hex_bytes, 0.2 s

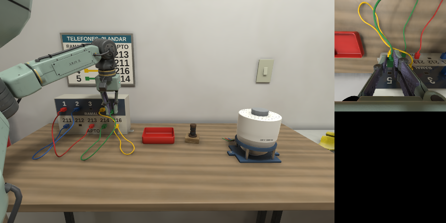R -233 217 730, -1 98 17, -100 -1 -3, 16. Base. Camera 362, 0 29 96, 100 -1 0

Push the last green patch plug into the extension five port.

7EE7F580C800800800FFF800800800
